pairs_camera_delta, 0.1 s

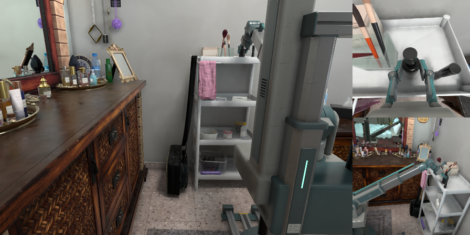R 466 -468 1540, 0 36 93, 100 1 -1, 38. Base. Camera 675, 1 -96 -28

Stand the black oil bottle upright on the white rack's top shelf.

rotation rx=-0.1 ry=+0.0 rz=+0.1 grip=-9 | base forward=+0 left=+0 turn_left=+0.0
